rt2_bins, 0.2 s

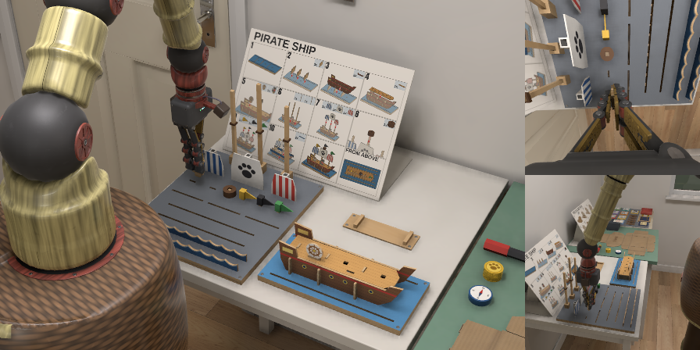R 564 281 67, 1 0 -100, -98 -20 -1, 4. Base. Camera -507 -922 1207, 59 55 -59, 67 -74 -2

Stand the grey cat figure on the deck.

0 125 92 137 123 124 128 255 128 128 128
